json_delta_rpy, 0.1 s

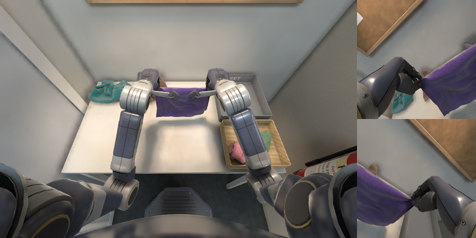R 542 -130 1063, 42 1 -91, 91 2 42, 0, tips 15 38 124, 22 45 124, 4 50 126, -13 47 122, -28 49 109. L 542 92 1061, 42 -2 -91, -91 4 -42, 2, tips 15 -33 124, 22 -50 126, 4 -49 126, -13 -47 122, -28 -49 109. Base. Head 0 58. Camera 102 0 1508, 53 0 -85, 0 -100 0

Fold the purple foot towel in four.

{"left": {"grip": 0.00}}
